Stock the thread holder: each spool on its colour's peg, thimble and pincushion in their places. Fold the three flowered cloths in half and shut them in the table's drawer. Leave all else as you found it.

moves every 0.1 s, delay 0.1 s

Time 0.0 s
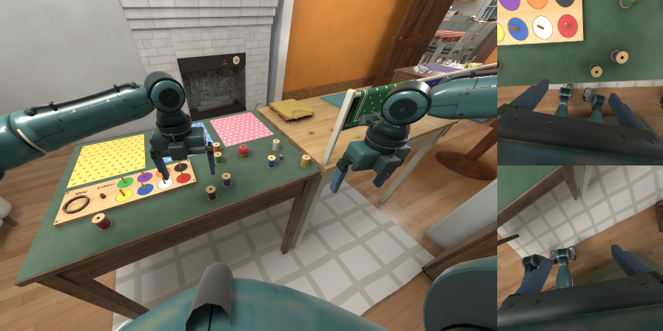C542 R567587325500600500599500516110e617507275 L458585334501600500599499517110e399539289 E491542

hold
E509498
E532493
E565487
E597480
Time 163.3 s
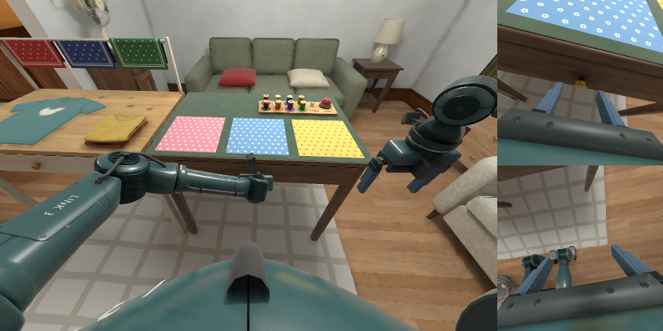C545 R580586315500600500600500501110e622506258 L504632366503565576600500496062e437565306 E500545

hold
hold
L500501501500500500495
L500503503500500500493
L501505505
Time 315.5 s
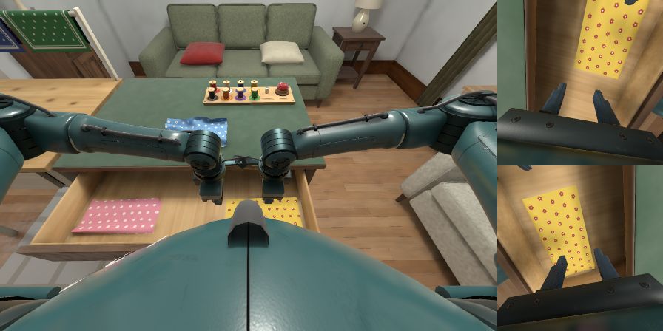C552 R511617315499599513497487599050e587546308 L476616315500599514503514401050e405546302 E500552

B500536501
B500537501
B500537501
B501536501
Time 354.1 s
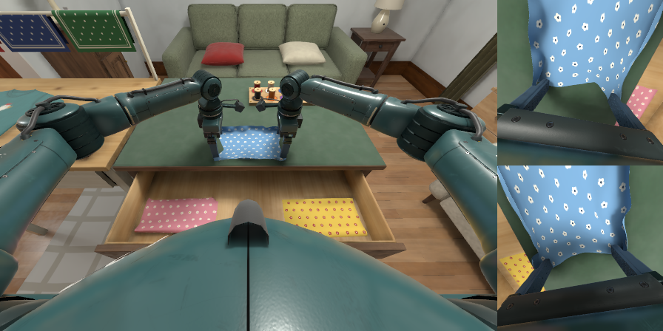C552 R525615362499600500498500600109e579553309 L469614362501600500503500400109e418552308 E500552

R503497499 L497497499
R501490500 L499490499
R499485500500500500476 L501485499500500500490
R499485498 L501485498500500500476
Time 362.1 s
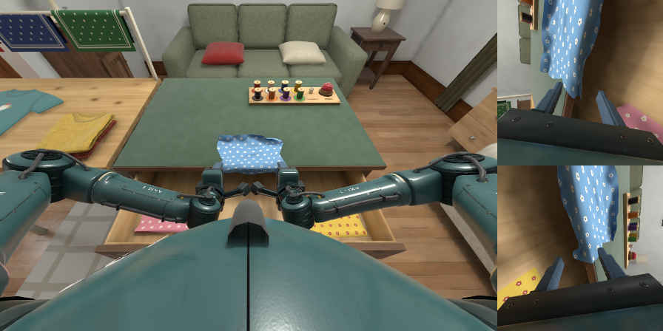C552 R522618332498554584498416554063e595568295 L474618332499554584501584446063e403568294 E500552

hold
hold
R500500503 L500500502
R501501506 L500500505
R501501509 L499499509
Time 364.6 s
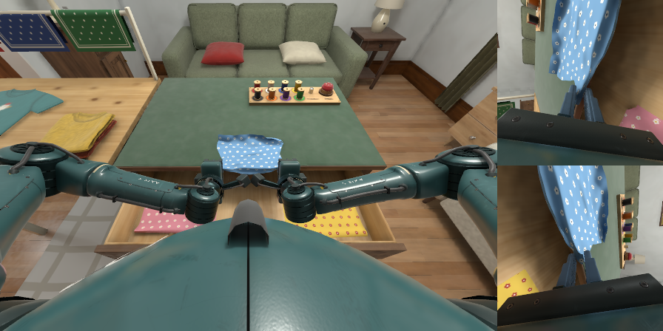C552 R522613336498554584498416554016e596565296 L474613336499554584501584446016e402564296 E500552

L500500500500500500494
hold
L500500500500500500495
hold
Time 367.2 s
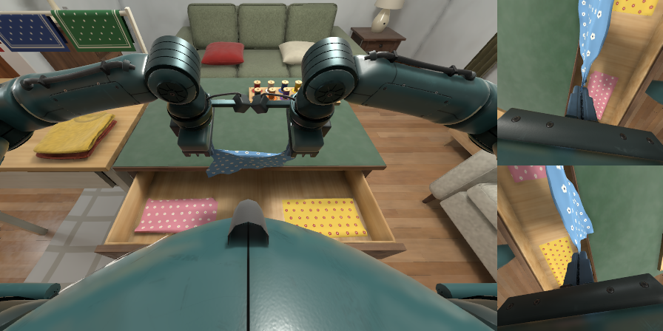C552 R522579322500597524498476597001e597540303 L474578322500597524502524403002e401539301 E500552

R500476491487500500500e498474500 L500475491487500500500e501474500
R500480492488500500500e499469498 L500479492489500500500e501477499
R500484495492500500500e499478498 L500485494491500500500e502482499
R500490497495500500500e499489499 L500491497495500500500e501488499
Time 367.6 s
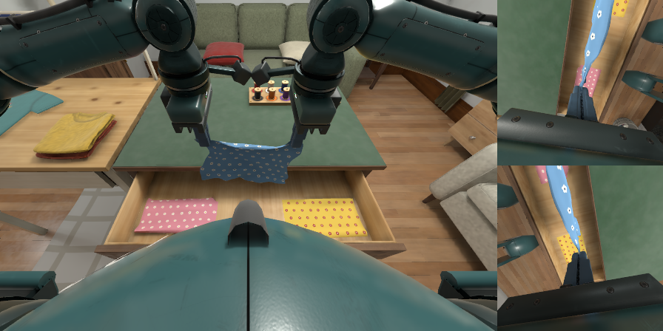C552 R522568318500600504498496600001e595528303 L474567318500600505501505400002e402528301 E500552

R500496498e500494499 L500496499498499500500e499494499
hold
R500500500
hold
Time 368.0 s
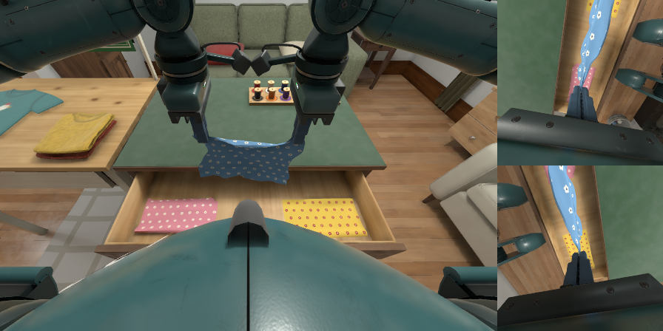C552 R522566317500600500498500600001e595525303 L474564317500600500502500400002e403524301 E500552

hold
hold
hold
hold
hold
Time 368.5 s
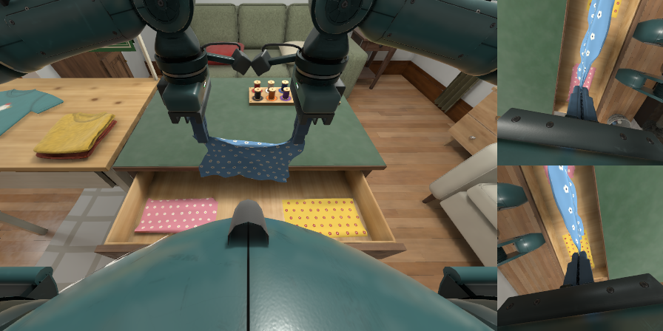C552 R522566317500600500498500600001e595525303 L474564317500600500502500400002e403524301 E500552

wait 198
R501500500 L499500500
R502500500 L498500500
L498500500
hold
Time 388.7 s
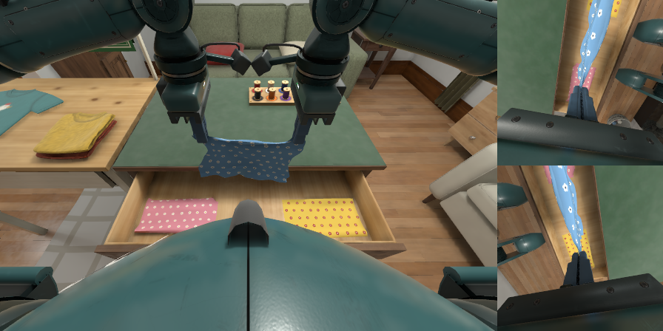C552 R523566317500600500498500600001e595525302 L474564317500600500502500400002e402524301 E500552

hold
hold
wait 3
R501500500 L499500500
R502500500 L498500500
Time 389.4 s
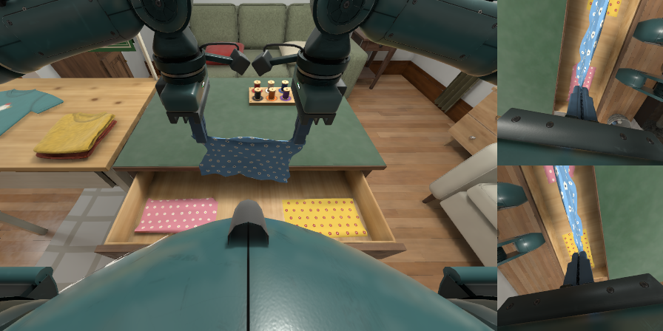C552 R523566317500600500498500600001e596525302 L474564317500600500502500400002e402524301 E500552

R502500500 L498500500
hold
hold
hold
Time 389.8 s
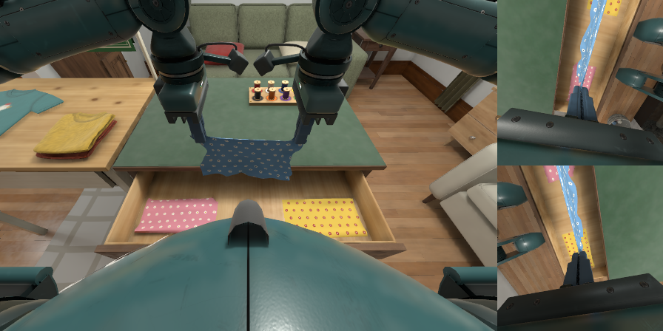C552 R523566317500600500498500600001e596525302 L473564317500600500502500400002e402525300 E500552

hold
hold
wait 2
R501500500 L499500500
R502500500 L498500500
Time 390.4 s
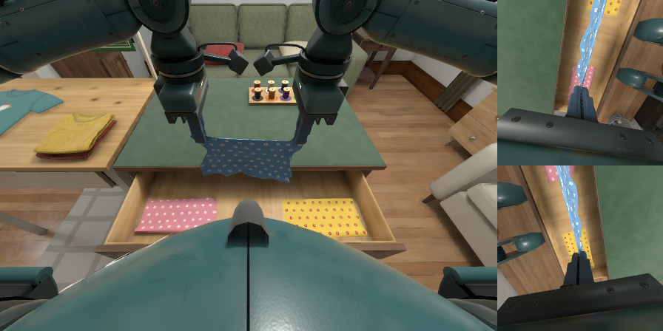C552 R523566317500600500498500600001e596525302 L473564317500600500502500400002e402525300 E500552

R502500500
hold
hold
hold
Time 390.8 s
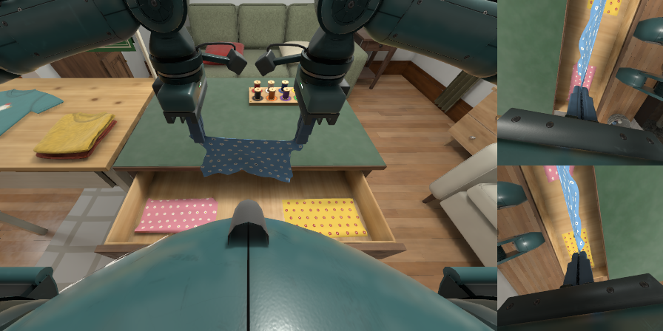C552 R524566317500600500498500600001e597525302 L472564317500600500502500400002e401525300 E500552

hold
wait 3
R501500500 L498500500
R503500500 L497500500
hold
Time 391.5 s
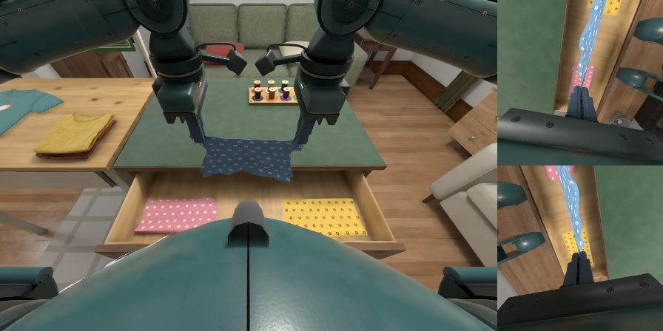C552 R524566317500600500498500600001e597525302 L472564317500600500502500400002e401525300 E500552

hold
hold
hold
hold
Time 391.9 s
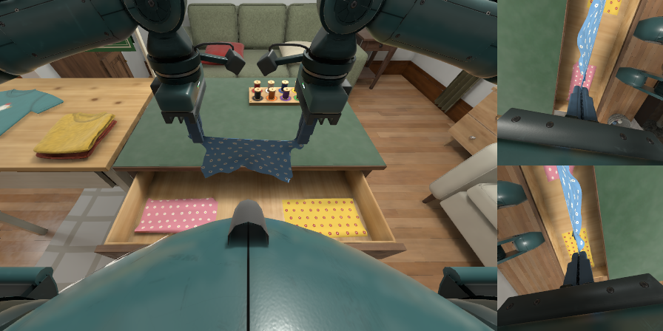C552 R525566317500600500498500600001e597526301 L472564317500600500502500400002e401525300 E500552

hold
hold
hold
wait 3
R496500500 L504500500
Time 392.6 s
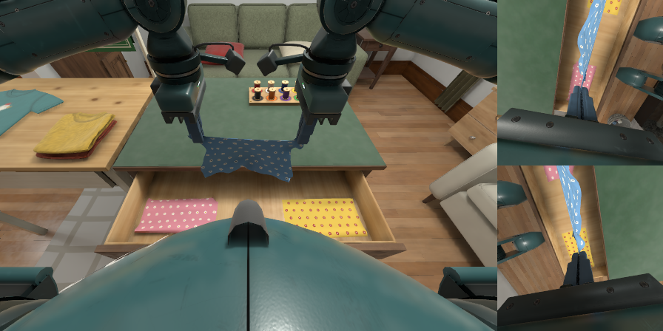C552 R525566317500600500498500600001e597526301 L472564317500600500502500400002e401525300 E500552

R493500500 L507500500
R495500500 L505500500
hold
hold
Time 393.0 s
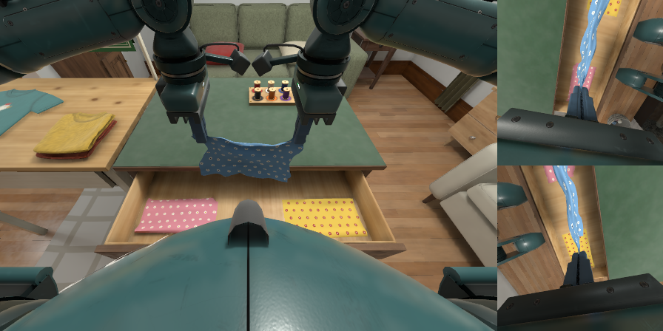C552 R523566317501600500498500600001e596525302 L474564317500600500502500400002e402525301 E500552

hold
hold
hold
hold
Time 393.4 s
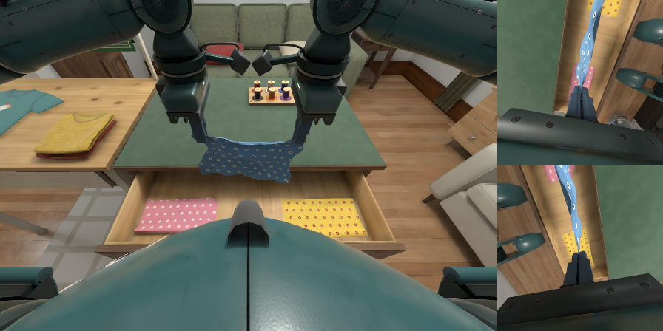C552 R523566317501600500498500600001e596525302 L474564317500600500502500400002e402525301 E500552

hold
hold
hold
hold
hold
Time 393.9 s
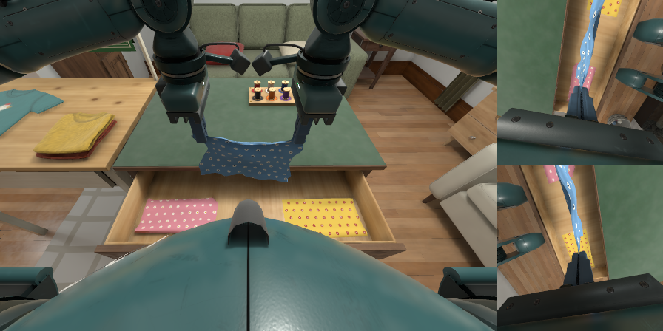C552 R523566317500600500498500600001e596525302 L474564317500600500502500400002e402525301 E500552

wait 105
R500503500 L500503500
R500507501 L500507500
R500513502 L500514501
R500518502 L500519501
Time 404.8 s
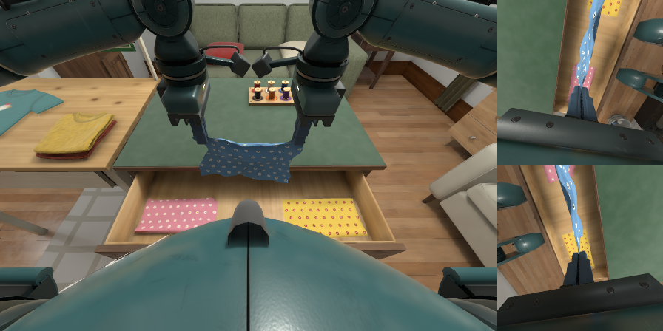C552 R523567318500600500498500600001e596526303 L474566317500600500502500400002e402525301 E500552

R500522503 L500524502
R499525503 L500527502
R500527503 L500528502
R500527503 L500528502
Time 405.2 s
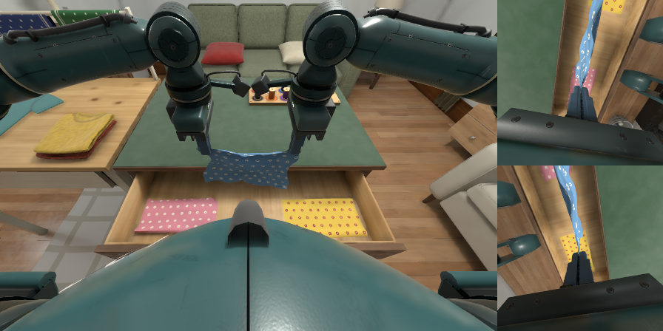C552 R523577319501600500498500600001e596531303 L474576318500600500502500400002e401531301 E500552

R500526503 L500527501
R499526503 L500528501
R500526503e499507500 L500528502e500510500
R500526503e499508500 L500528502
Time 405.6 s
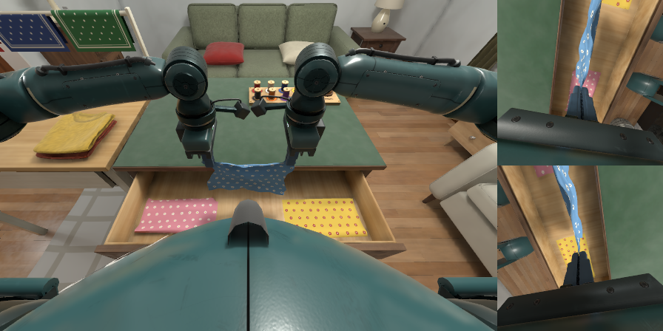C552 R522589320501600500498500600001e596537303 L474588319500600500502500400002e401537301 E500552

R500526503 L501527502
R500527503 L501528502
R500525503 L500528502499501500500
R499523501 L500527501
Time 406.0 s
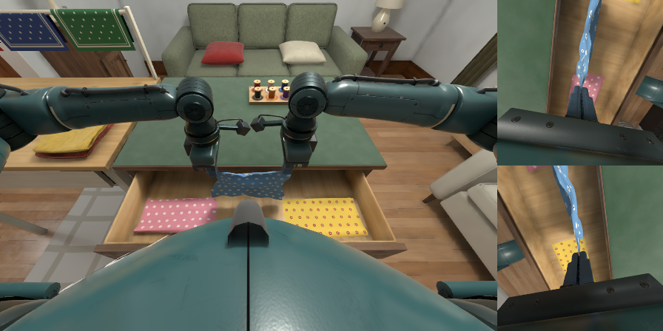C552 R522600321501600500498500600001e596541303 L474600320500600500502500400002e402542301 E500552

R500521499 L500525500
R500519498 L500522499
R500515495 L500519496
R500513491 L500516494
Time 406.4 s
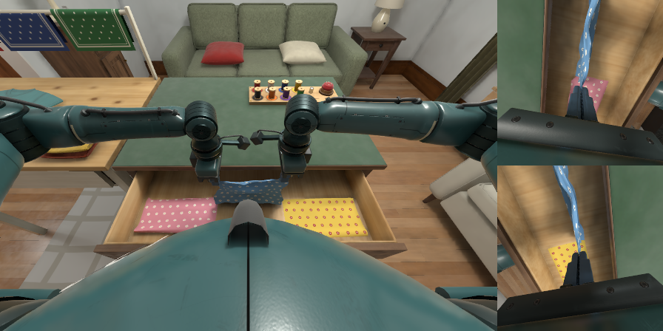C552 R522608321500600500497500600001e595546303 L474610320500600499501499400002e402548301 E500552

R501511489 L500513492
R501510487 L500511490
R500509487 L500509489
R500509486 L500508487
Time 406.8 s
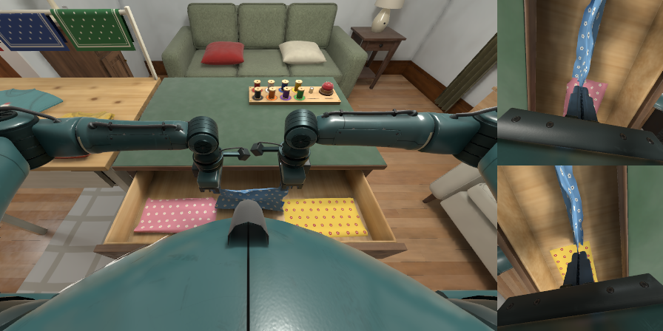C552 R522614316500600500498500600001e596549302 L474618317500600499501499400002e402551300 E500552

R500509486 L500508487e498501498
R500510486499500500500 L499509487
R500511487 L500509488
R500511486 L500509488
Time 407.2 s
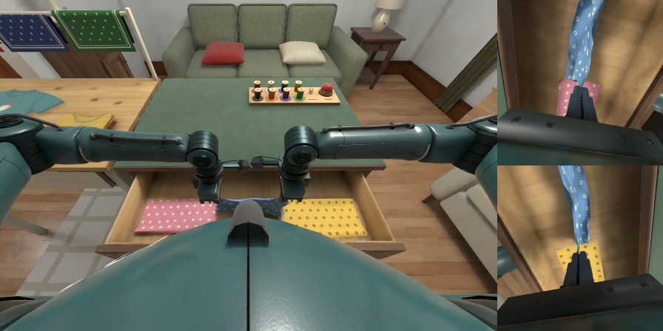C552 R522619310500600500498500600001e597552301 L474622311500600500501500400002e402554299 E500552

R500511486 L500509488
R500511487 L500509488
R500511487 L500509489
R501511487 L500509489
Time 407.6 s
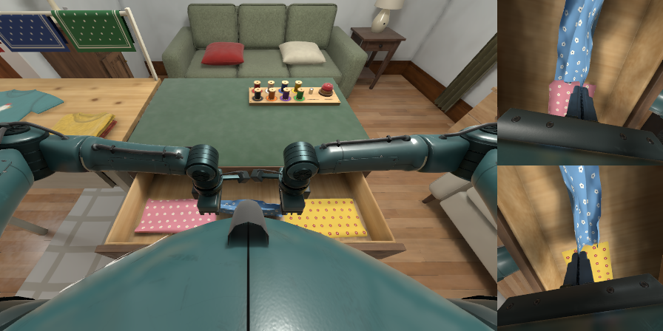C552 R523624304500600499498501600001e597555299 L474626306500600499501499400002e401556298 E500552

R501510487 L500509488
R500510488 L500509489
R500511489 L500509490
R500510489 L500509490500500499500
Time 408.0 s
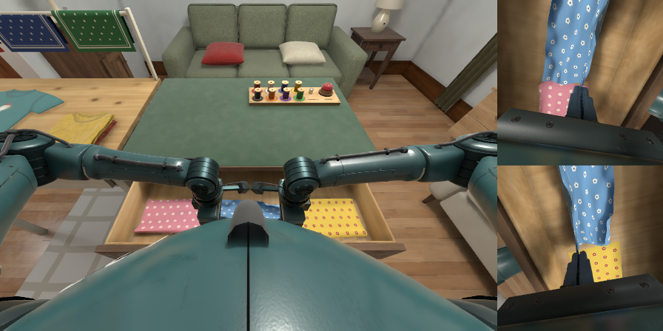C552 R523629299500600500498500600001e597559298 L474631301500600499502499400002e401559297 E500552

R500509490 L501508491
R500507492 L500506493
R500506494 L500505495
R500503496 L500503497
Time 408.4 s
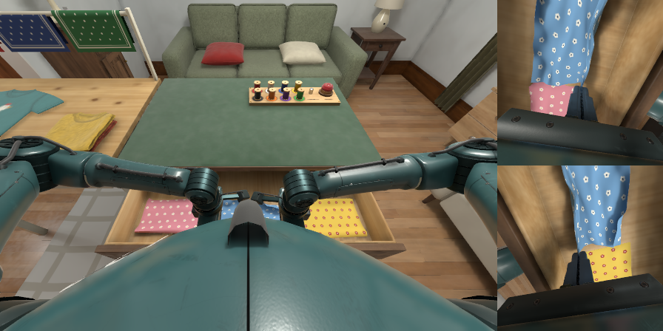C552 R523633294500600499498501600001e597562297 L474634297500600500502500400002e401562296 E500552

R500501498
hold
L500500500
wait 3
R500501501 L500501500
R500502501499500500500 L500501501499500500500
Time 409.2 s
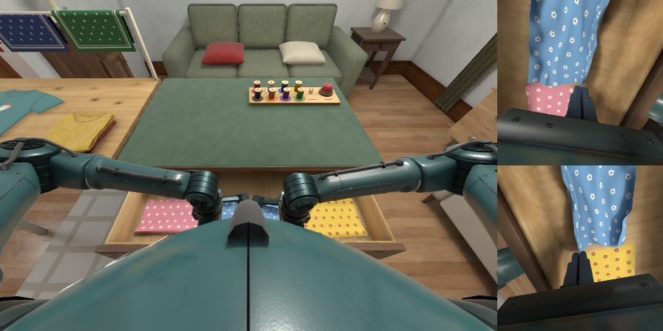C552 R523634293500600499498501600001e597562297 L474635296500600500502500400002e401562296 E500552

R500503501498500500500 L500502503498500500500
R499503503497500500500 L500502504497500500500
R499503505496500500500 L500503505497500500500
R500502506496501500500 L500502506497500500500
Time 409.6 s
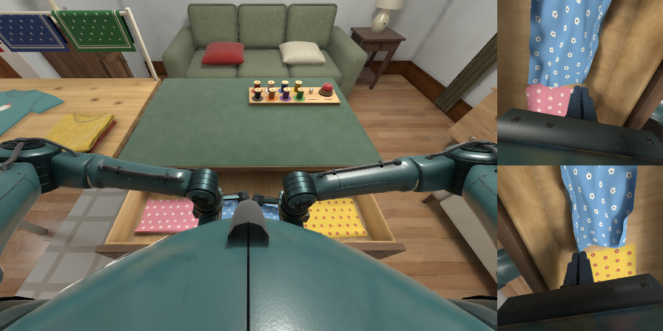C552 R523635294500600497498503600001e597562297 L474636297500600497502497400002e401562296 E500552

R500502507497500500500 L500501506497500500500
R500501507497500500500 L500501507497500500500
R500501507496500500500 L500501507497500500500
R500502507497500500500 L500501507497500500500
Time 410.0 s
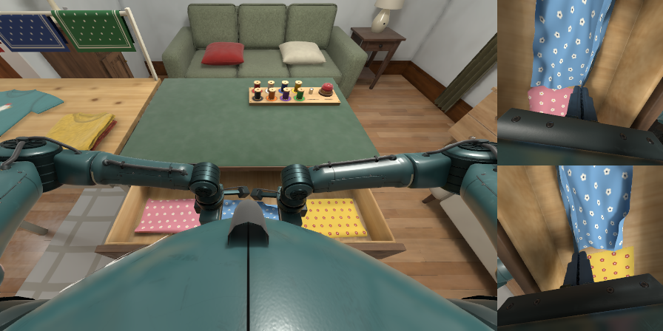C552 R523636297500600491498509600001e596562298 L474636300500600492502492400002e402562296 E500552

R500502507497500500500 L500501507497500500500
R500502507497500500500 L500502507497500500500
R500503507498500500500 L500502507498500500500
R500505506498500500500 L500503506498500500500
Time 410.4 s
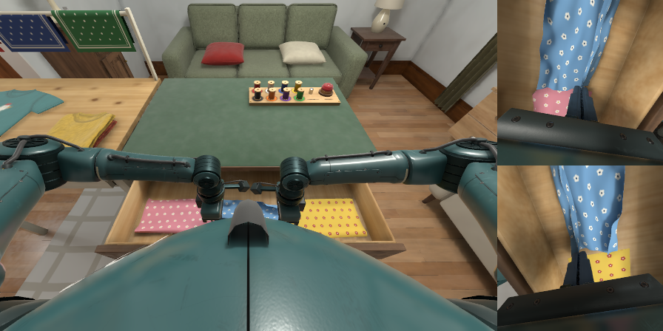C552 R523637300501599486498514599001e595562298 L474637303500599488502488401002e403562297 E500552

R500505506498500500500 L500503506498500500500
R500504506498500500500e497498503 L500503506497500500500
R500505506 L500504507
R500505506499500500500 L500504506498500500500
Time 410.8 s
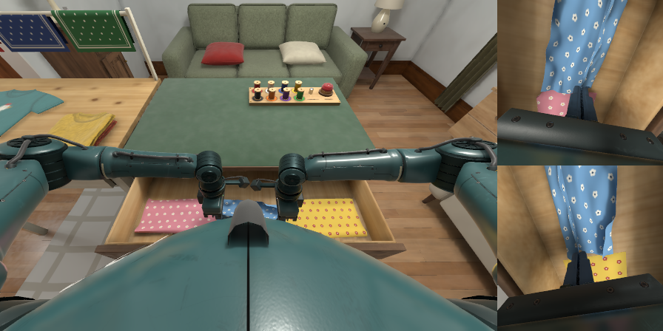C552 R523639303501599483498517599001e594562299 L474638306501599484501484401002e404562298 E500552

R500506505 L500504506
R500506505 L500505506
R500506505 L500505505
R500505504 L500504504
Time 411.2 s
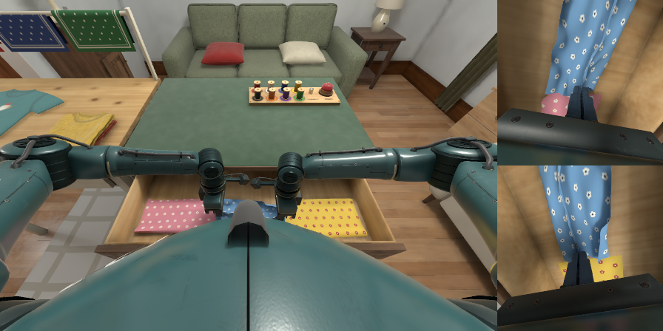C552 R523641305501598482498518598001e593563299 L474640309501598482501482402002e405563298 E500552

R500503502 L500503502
R500502501 L500502501
L500501501
hold
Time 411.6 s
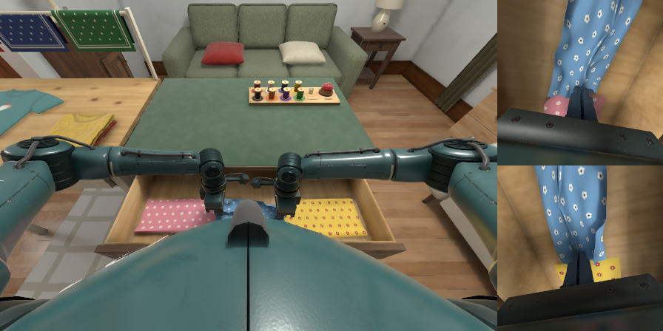C552 R523643306501598483498517598001e592564299 L474641310501598482501482402002e406564298 E500552

R500500500
hold
hold
hold
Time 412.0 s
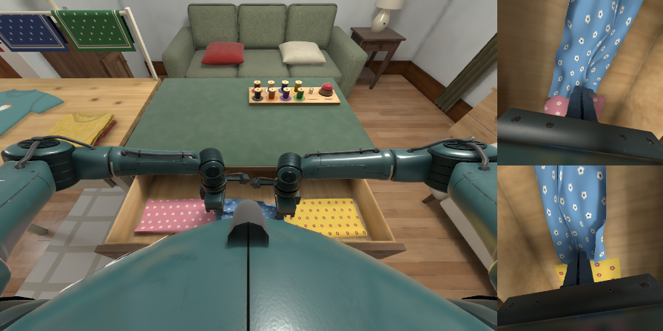C552 R523643306501598483498517598001e592564299 L474641310501598482501482402002e406564298 E500552

R500500500499500500514 L500500500500500500514
hold
hold
hold
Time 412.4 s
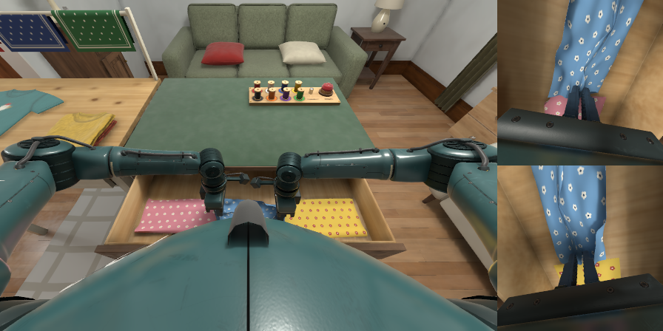C552 R523643306501598482498518598016e592564299 L474641310501598483501483402012e406564298 E500552

hold
hold
hold
R500500500501500500511 L500500500500500500509
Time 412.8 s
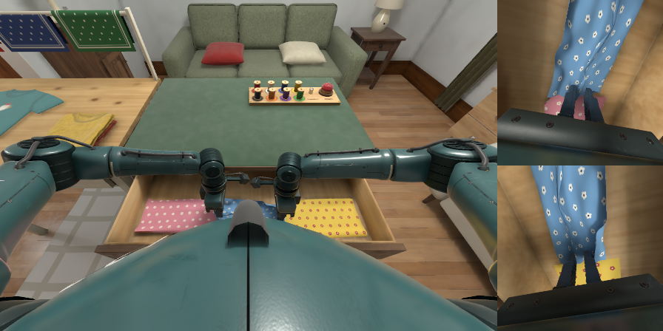C552 R523643306501598482498518598015e592564299 L474641310501598482501482402016e406564298 E500552

R499499500502500500521 L500500500501500500518
R499499499502500500500 L500499500502500500500
R499498499503500500519 L501498500503500500511e500496502
R499498499504500500500 L501498501504499500500
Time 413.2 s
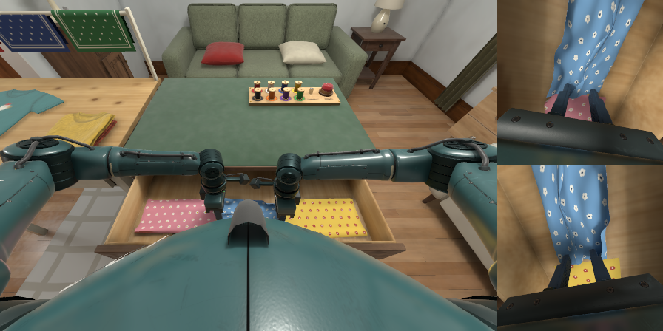C552 R522643306501599484498516599039e592564299 L474641310501599484501484401038e406564298 E500552

R498498499504500500509 L502498501504500500505
R498498499504500500500 L502499500505500500500
R497498499505500500507 L502499500505500500506
R497498499505500500500 L502498500504500500500
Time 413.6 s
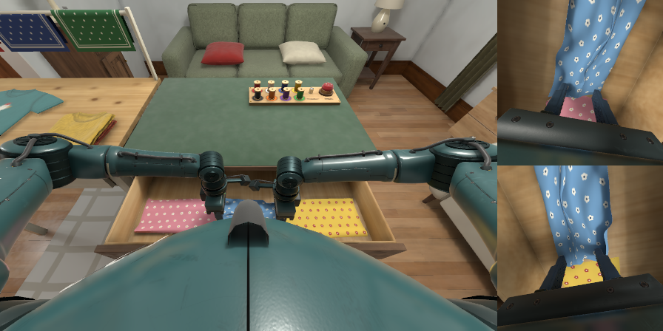C552 R521641306500600491498509600057e593563299 L475640310501600492502492400051e406562298 E500552

R497498498504500500500 L502498501504500500500
R497499499504500500500 L502499500504500500500
R497499499503500500500 L502499500504500500500
R498500499502500500500
